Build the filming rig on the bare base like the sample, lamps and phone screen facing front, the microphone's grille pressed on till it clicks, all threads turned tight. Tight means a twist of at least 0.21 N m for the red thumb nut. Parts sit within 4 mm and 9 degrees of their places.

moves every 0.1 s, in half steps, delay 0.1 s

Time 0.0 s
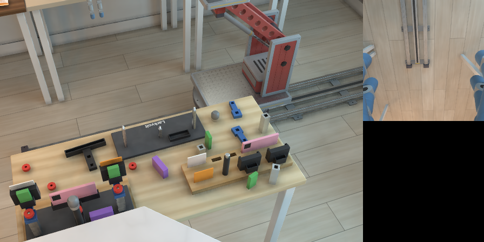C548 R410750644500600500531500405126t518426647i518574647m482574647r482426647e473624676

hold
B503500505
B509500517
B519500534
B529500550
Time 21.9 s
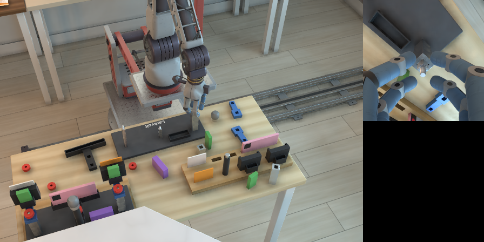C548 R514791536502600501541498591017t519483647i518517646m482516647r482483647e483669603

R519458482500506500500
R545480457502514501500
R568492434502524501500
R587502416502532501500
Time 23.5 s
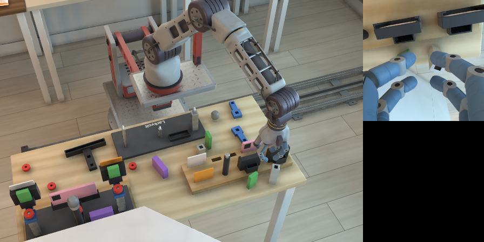C548 R578791473500600501599500514017t519483647i518517646m482516647r482483647e526700547

R533504468498510499500
R515500484
hold
hold
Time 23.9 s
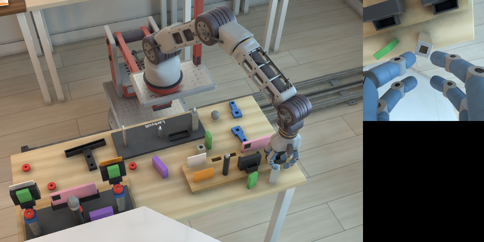C548 R583792469500600501600500510017t519483647i518517646m482516647r482483647e529705543

hold
R500506510500486500500
R499516517500468500500
R499530520500444500500
R498540516500430500500
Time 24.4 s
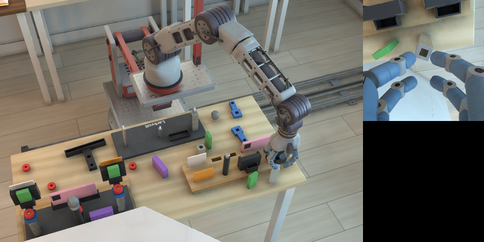C548 R583793471500600500598500520017t519483647i518517646m482516647r482483647e529704544

R500548510500444500500
R499548504498470499500
R500542500
R500528500500498500500
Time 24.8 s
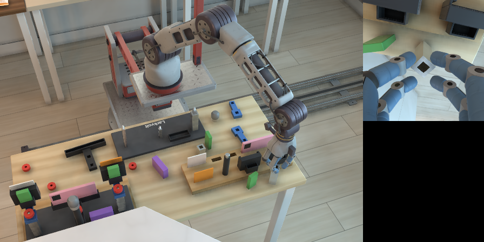C548 R582803473501600500584500554017t519483647i518517646m482516647r482483647e530705544

R501516498
R500506500
hold
hold
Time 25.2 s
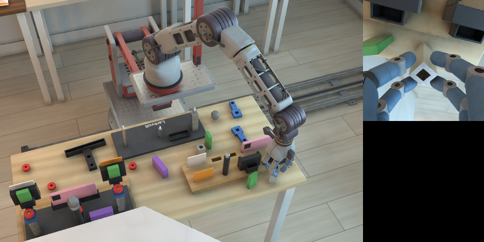C548 R582806473500600500584500554017t519483647i518517646m482516647r482483647e530706543

hold
Rt500504500i500497500m500496500r500504500
Rt500505500i500496500m500495500r500505500
Rt500505500i500496500m500495500r500505500
Rt500505500i500495500m500495500r500506500
Rt500505500i500496500m500495500r500505500
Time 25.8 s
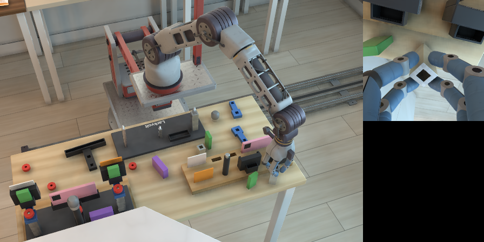C548 R582806473500600500584500554008t519489647i518513646m482512647r482488647e530706543

Rt500505500i500495500m500494500r500506500
Rt499500500i500498500m500499500r500501500
Rt500505497i500493497m500492496r500509496
Rt500510495i500485493m500485492r500516492
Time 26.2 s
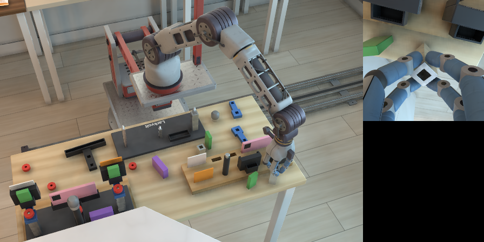C548 R582806473500600500584500554003t518491647i518510647m482509648r482491648e530706543

Rt500514493i500481490m500480489r500521489
Rr500519490
Rm500482491
hold
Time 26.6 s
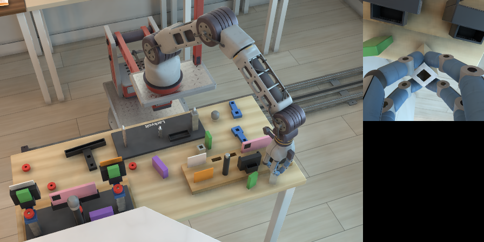C548 R582806473500600500584500554000t519494646i518508646m482507646r482493646e530706543

hold
R500478500
R500452500500504500500
R494414501500508500500
R488390503500512500500
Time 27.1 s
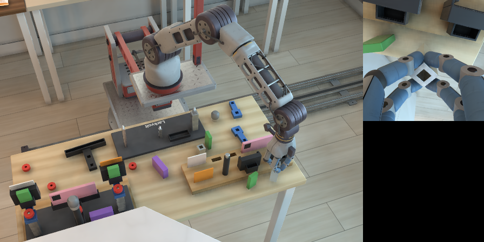C548 R582800473500600500585500552000t519494646i518508646m482507646r482493646e530705544

R475378508500514500500
R463390511500516500500
R443404516500518500500
R428418519500518500500
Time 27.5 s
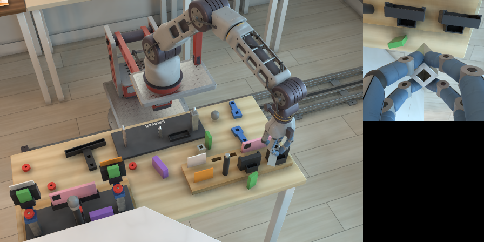C548 R575775475501600500591499542000t519494646i518508646m482507646r482493646e521694552

R416436525500520500500
R404456528502520501500
R390472532502524501500
R377486535502526501500
